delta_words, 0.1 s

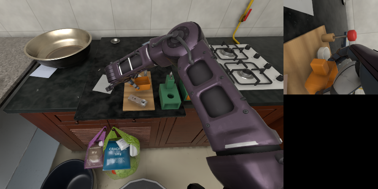R -27 462 467, 56 83 10, -17 0 98, 60, tips 13 4 105, 20 76 105, 6 76 106, -8 34 51, -18 33 46. Base. Head -11 50. Camera 541, 0 77 64, 100 0 0

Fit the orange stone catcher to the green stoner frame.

R right 10 up 24 near 22 ccw 9 close 15t500512500i500493500m500494500r500500498l500500499 B500500500
